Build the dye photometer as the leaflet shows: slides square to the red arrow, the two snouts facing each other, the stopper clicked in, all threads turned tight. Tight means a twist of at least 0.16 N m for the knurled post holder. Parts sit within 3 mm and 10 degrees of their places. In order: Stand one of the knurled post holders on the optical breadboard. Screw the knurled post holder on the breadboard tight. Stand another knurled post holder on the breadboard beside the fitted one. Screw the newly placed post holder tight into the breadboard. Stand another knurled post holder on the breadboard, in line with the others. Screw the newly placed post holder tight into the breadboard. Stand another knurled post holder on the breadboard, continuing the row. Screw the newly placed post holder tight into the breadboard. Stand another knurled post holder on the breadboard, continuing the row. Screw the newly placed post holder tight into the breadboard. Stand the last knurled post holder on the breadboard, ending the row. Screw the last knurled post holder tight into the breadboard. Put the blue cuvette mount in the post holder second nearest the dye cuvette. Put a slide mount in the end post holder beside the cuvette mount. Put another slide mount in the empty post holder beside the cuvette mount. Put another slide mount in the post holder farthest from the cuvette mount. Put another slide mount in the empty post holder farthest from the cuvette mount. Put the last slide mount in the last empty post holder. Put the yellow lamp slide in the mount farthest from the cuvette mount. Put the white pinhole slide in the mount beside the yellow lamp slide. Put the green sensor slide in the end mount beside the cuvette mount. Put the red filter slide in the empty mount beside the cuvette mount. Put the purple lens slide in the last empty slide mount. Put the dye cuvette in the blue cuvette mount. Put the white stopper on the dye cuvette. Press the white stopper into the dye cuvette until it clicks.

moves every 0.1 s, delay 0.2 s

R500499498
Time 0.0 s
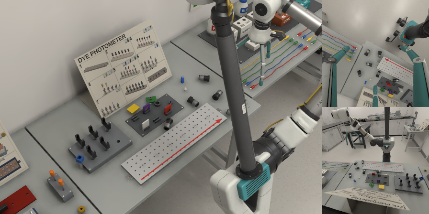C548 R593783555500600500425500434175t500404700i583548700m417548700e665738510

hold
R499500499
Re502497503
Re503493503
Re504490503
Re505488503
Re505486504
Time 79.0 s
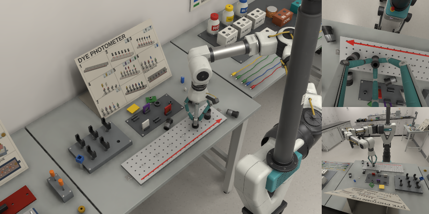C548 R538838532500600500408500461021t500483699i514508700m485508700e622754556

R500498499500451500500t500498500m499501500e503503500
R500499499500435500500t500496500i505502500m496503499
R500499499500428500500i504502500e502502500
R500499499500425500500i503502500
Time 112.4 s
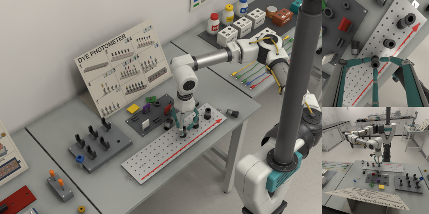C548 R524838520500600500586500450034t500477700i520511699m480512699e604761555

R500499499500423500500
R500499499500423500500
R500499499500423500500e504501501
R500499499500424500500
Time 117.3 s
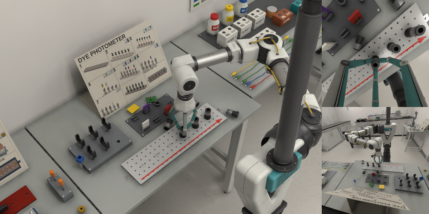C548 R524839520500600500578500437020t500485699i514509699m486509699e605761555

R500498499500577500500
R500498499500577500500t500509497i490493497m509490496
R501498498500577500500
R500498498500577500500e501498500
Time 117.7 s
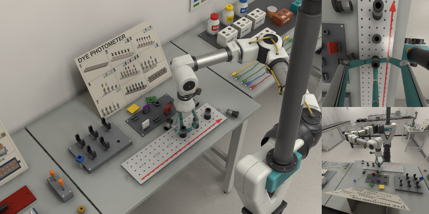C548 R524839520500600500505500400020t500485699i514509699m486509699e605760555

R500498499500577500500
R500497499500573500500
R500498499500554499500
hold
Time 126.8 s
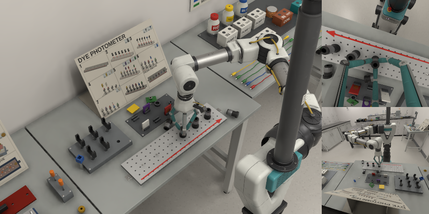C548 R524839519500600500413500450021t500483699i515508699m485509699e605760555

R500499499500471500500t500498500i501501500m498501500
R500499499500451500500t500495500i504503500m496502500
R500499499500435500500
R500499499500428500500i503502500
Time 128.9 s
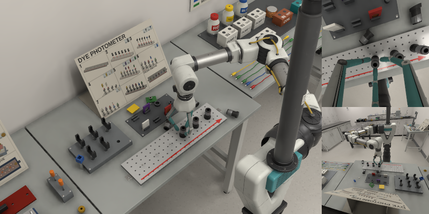C548 R524838520500600500600500493032t500478699i520512699m480511699e605761555

R500499498500502500500t500504500i496497500m504498500
R500499499500503500500t500504500i496498500m504498500
R500499499500507500500t500499500i496498500m504498500
R500499499500522500500t500503499i495497498m505497498
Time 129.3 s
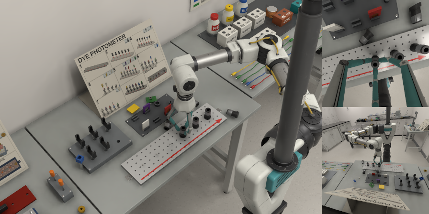C548 R524838519500600500600500491023t500482699i515508700m485509700e605761555

R500499499500540500500t500513495i484491493m516491493e502498500
R500499499500554500500t500522492i473486488m526484488
R500498499500561500500t500524491i469485486m529481486
R500498498501563500500t500522492i469486486
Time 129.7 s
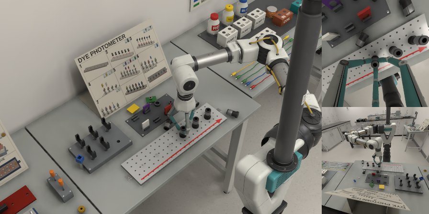C548 R524839520500600500591500458018t500484698i514505699m487509699e605761555

R500498498501564500500i469487486m528479485
R499498498501564500500i469488486e500498500
R499498498500565500500
R499498499500565500500
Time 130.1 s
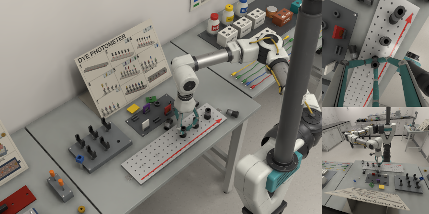C548 R524839520500600500544500410018t500485698i513505699m487509699e605761555

R500498499500562500500
R500498499500545500500t500518494i471492488m522479488
R500498499500526500500t500520493i467494487m522476487
Rt500521492i464495485m522473486
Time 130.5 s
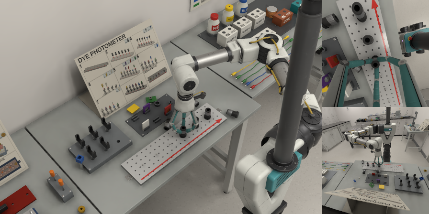C548 R524839520500600500480500402018t500485698i515502699m491512698e605760555

Ri464496485m521472486
Ri463497486m521471486
hold
R500498498500502500500i462498485m521469485
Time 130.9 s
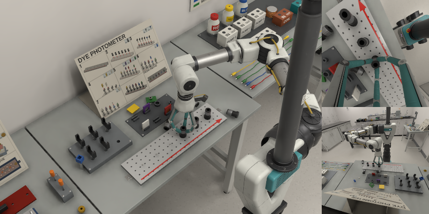C548 R524839520500600499471499404018t500485698i515502699m490512698e605761556

R500498498500510500500
R500498498501517500500i462500485m520468485
R500498499501516500500
Ri462501485m520467485
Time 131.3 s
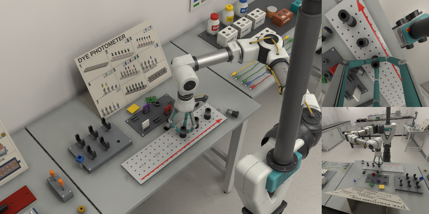C548 R524839520500600499464499407018t500485698i515503699m490511698e605761556

R500498499500505500500
Rt501520493i461503485m519466485
hold
Rt501520492m519465484
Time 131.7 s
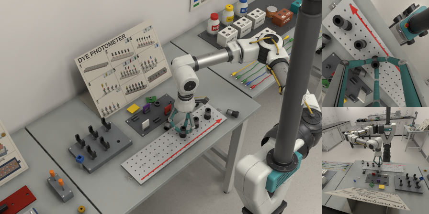C548 R524839519500600500457500410018t500485698i515503699m489511699e605761556

R499498499t501515495i472495490m519477489
Rt500505498i490500497m506491497
R499497499t500499500i501500500m500501500
Rt500499500i501501500m499501500
Rt500499500i501501500m498500500
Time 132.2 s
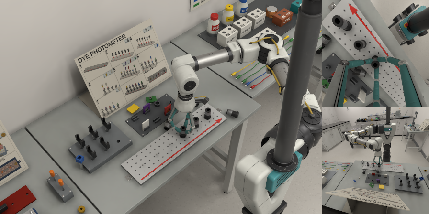C548 R524839520500600500456499410020t500484698i516504699m488512699e605761556

Rt500498500i500502500m498500500
Rt500494500i505505500m494502500
Rt500491501i507509500m491502500
hold
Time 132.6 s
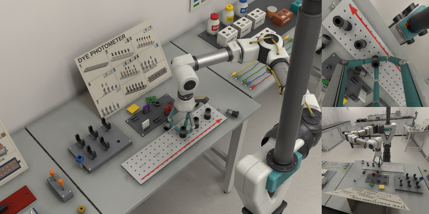C548 R524838520500600500456500410027t500480698i519506699m485513699e605760555

Ri502504500m495500500
hold
hold
R500496499
R501483499500499500500
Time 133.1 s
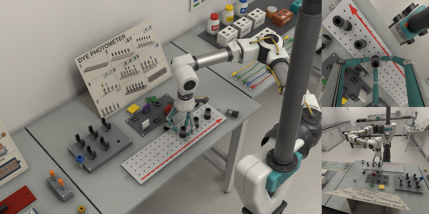C548 R524838520500600500456500410041t500474699i524513699m477514699e605760555

R505470502500496500500e508484500
R521470511501483501500
R539480521503469503500
R554492529503458504500
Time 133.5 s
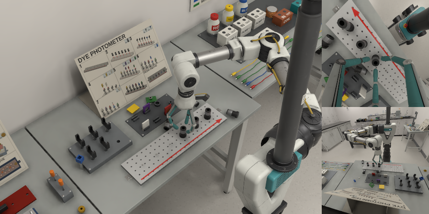C548 R525832521499600500461500408041t500474699i524513699m477514699e607757556

R560498533504452504500
R561501534505450503500t500499500
R561502534506449503500
R561503534507449502500e584506480
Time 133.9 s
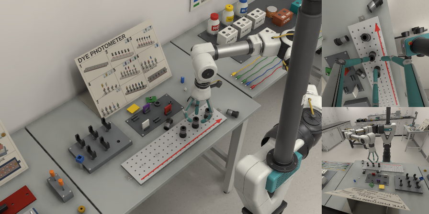C548 R542830531494600502507503400042t500473699i524513699m477514699e631758556

R561503534508450502500
R561503533508450502500
R560504532509451501500
R552509528508457501500
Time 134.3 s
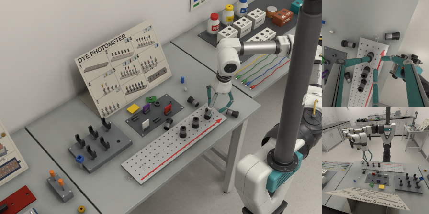C548 R561831543489599505558511419042t500473699i524513699m477514699e657760549

R542514523507465500500
R526513514505478500500
hold
hold
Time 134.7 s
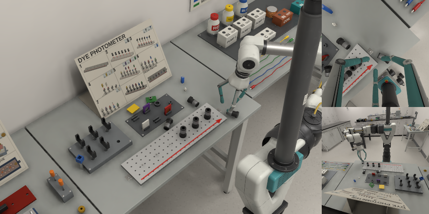C548 R575835551485599508585517450042t500473699i524513699m477514699e675763539

hold
hold
hold
R498508500500499500500
R496517501
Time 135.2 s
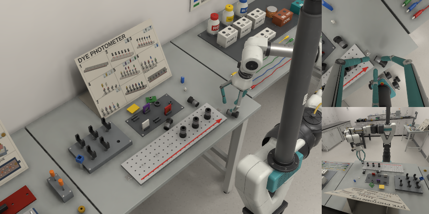C548 R577836552485598508587517454042t500473699i524513699m477514699e676763538

R496523501
R495523501
R496521500500500500500
R497518500
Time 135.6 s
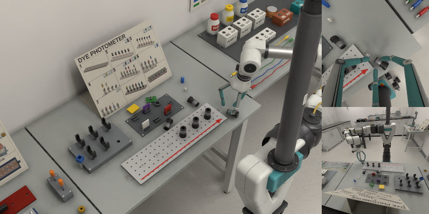C548 R575842553485599508587517454042t500473699i524513699m477514699e675764539

R498512500
hold
hold
hold
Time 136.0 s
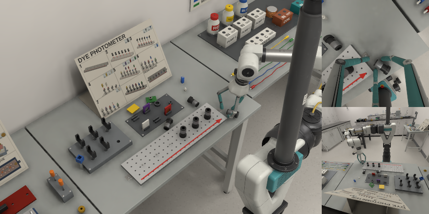C548 R575847553485599508587517454042t500473699i524513699m477514699e674765540

R500499498
hold
Rt500500501i498499501m502498501
Ri496498500m503498500
Ri496498500m503498500
Ri495498499m504497499
Ri496498500m504498500
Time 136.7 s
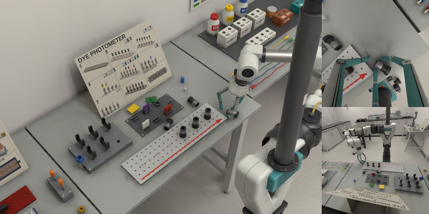C548 R575847553485599508587517454038t500473700i521512700m479512699e674765540

Ri496498500m504498500
Ri496498500m504498500
Ri495497499m505498499
hold
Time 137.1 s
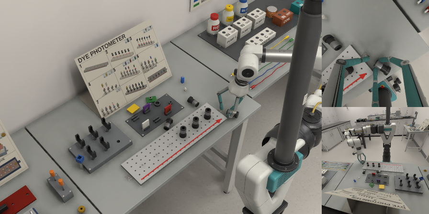C548 R575847553485599508587517454033t500473700i518510700m482510700e674765540

hold
R500492499
R500485499i496500499
R500479499
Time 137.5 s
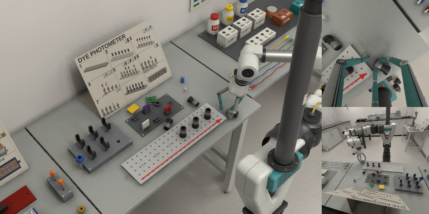C548 R575847553485599508587517454032t500473700i517509700m482509700e674765540

R499476499
R499475499500500499500
R498475499499500497500
R494484502495500491500e477492515
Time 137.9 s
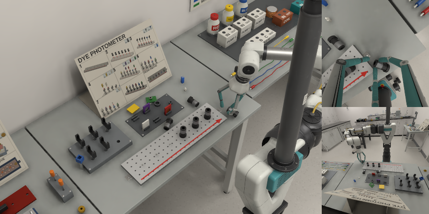C548 R575841553485598508587517454031t500473700i517509700m483509700e674764540

R489493504492500485500
R489499504492500486500
R493500501495500490500
hold
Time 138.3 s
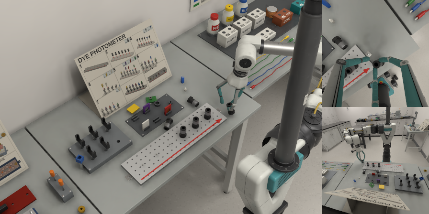C548 R573837554494600503588506454031t500473700i517509700m483509699e664762546

hold
R500499499
hold
hold
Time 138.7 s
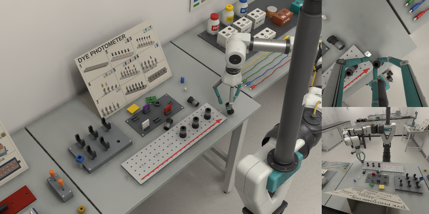C548 R573837554500600500589500453031t500473700i517509700m483509699e661762547

R500503499
R500507499
R500510498
R501509497
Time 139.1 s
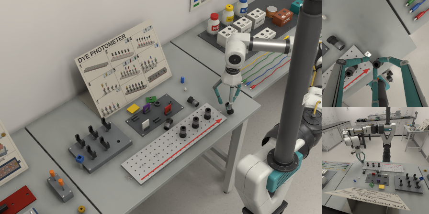C548 R573838554500600500589500453031t500473700i517509700m483509699e661762547

R504506495
R507503494
R510503493
R510502493
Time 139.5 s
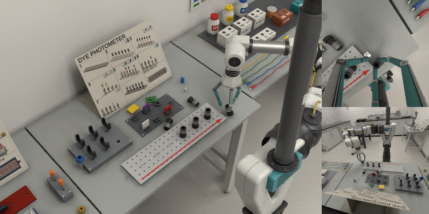C548 R573841553500600500589500453031t500473700i516509699m483509699e662763547

R507502495
hold
hold
hold
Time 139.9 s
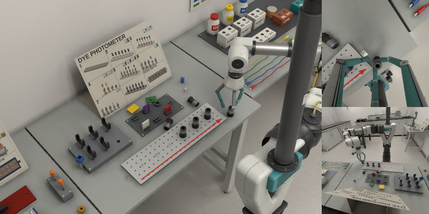C548 R576842552500600500588500453031t500473700i517509699m483509699e665763546

R500499498i497500500m503500500
R500498498i499500500m501500500
Rt500499500i501500500m499500500
Rt500498500i501501500m499501500
R501498498t500497500i502502500m498502500
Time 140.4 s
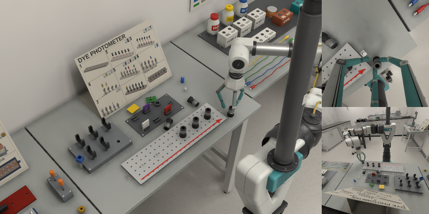C548 R576842552500600500588500453031t500473700i517508700m483508699e665763546

R502498497t500497500i502502500m498502500
R503498497t500496500i505504500m494504500
R503498496t500499500i507504500m494504500
R503499497t500502500
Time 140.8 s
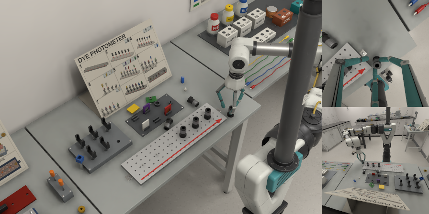C548 R577842552500600500589500453037t500469700i519510700m480510699e665763545

Ri503502500m498502500
hold
hold
R500498499t500504500i497499500m503499500
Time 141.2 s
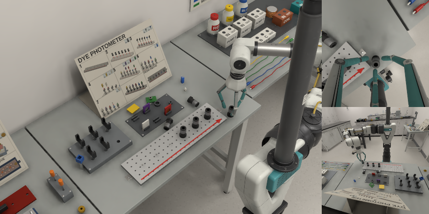C548 R578842551500600500589500453046t500470700i526514700m475514700e666763545

R501498499t500506500i495498500m504498500
Rt500506500i495497500m504497500
Rt500506500i495497500m504497500
Rt500506500i495497500m504497500
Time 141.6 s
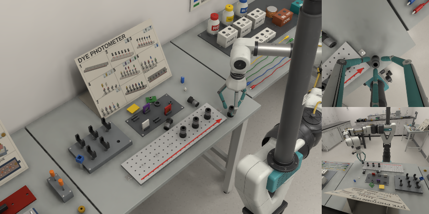C548 R578842551500600500589500453037t500476700i521513700m478513699e666763545

Rt500506500i495497500m504498500
Rt500506500i495497500m504498500
Rt500506500i495497500m504498500
Rt500501500i499500500m504498500
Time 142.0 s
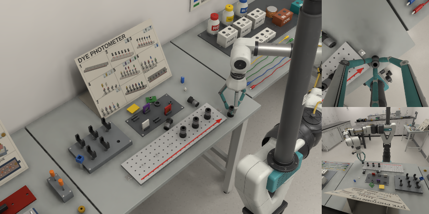C548 R578842551500600500589500453023t500483700i516509700m483510699e666763545

Rt500505498i495497498m505497498
Rt500510496i488493495m511493496
Rt500514495i484490493m515491494
R500496498
R500482498t500512496m515491494
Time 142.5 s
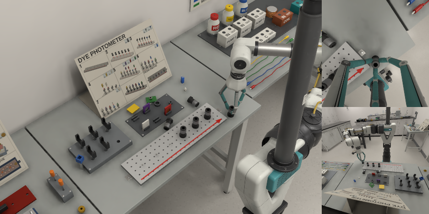C548 R578842551500600500589500453020t500485699i514509699m485509700e666763545

R500465498i485489494
R499447498500499500500t500513496m515490494
R496438497500495500500
R487443491500480500500m516490494
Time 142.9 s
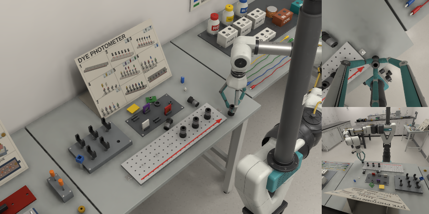C548 R578836551500600500588500453019t500486699i513509699m485509699e666762544

R476455484500463500500t500514495i484488493e477485511
R468472478500449500500m516489493e469487514
R463485475500442500500e464490515
R462494474500439500500e461495515
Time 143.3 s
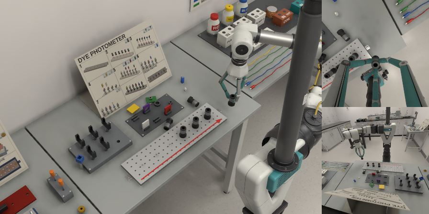C548 R574819548500600500597500475019t500486699i514509699m485509699e660757547

R461497473500438500500e461496514
R461498473500438500500e461498513
R460498473500438501500e459498511
R461499473499438501500e459500510
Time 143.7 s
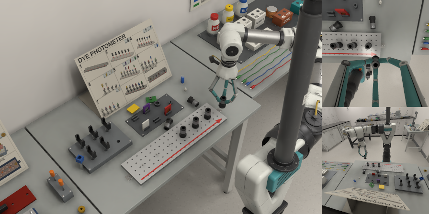C548 R562817541500600500592499540019t500486699i514508699m485509699e647755552

R460499473499437501500e457498508
R461499473499437500500
R460498474500437501500
R461499473500438501500
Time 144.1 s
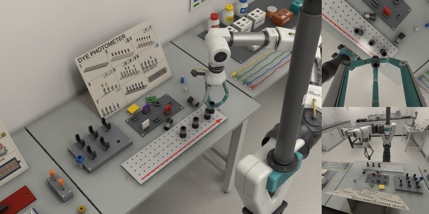C548 R549817533500600500546500589019t500486699i514508699m485509699e632754555

R461499474500438501500
R461499474500437501500
R461499473500437501500e455500498
R461499473500437501500
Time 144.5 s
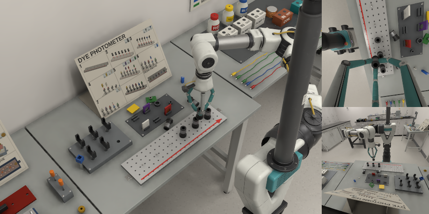C548 R537817525500600500480500598019t500486699i514508699m485509699e617754556

R461499473500437501500
R461498473500437501500
R461500473500438500500
R461504474500439500500
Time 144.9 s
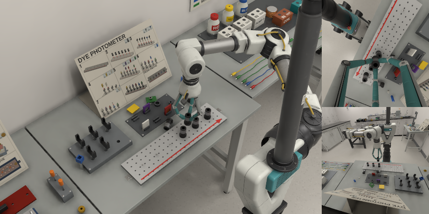C548 R525817517500600500422500563019t500486699i514508699m485509699e602755555

R464512475500442500500e461508490
R473524481500455501500e472512492
R483534487500471501500
R492540493
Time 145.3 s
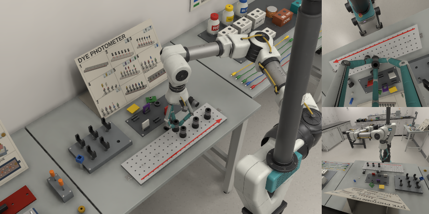C548 R513819509500600500400500502019t500486699i514508699m485509699e589757551

R497541497
R500530498
Ri484487493m515488493
R500505499
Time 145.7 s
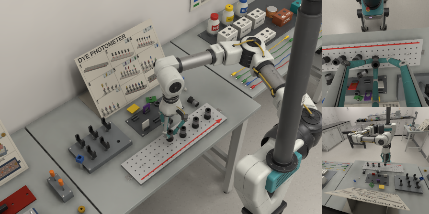C548 R510832507500600500401500484019t500486699i514508699m485509699e587763551

R500501499
hold
hold
hold
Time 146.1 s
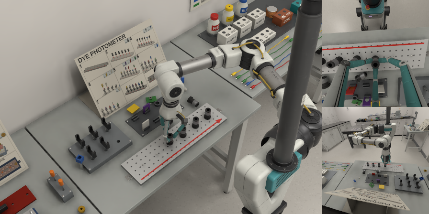C548 R510834507499600500401499484019t500485699i514508699m486508699e587764551

hold
R501501498501496500500
R501503498501493499500
R501505498501493499500
R501506498
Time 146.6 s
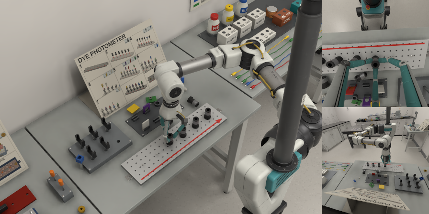C548 R510835507500600500402500481019t500485699i514508699m486508699e587764551

R500507498500498500500
R500506498
R500504499
R500502499
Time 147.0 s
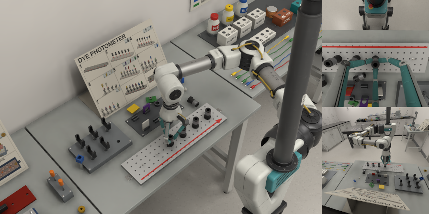C548 R510837507500600500403500478019t500485699i514508699m486508699e587765551

hold
hold
R500500498500521500500
R500500498500543500500
R499500498500562500500i485488493m514487494
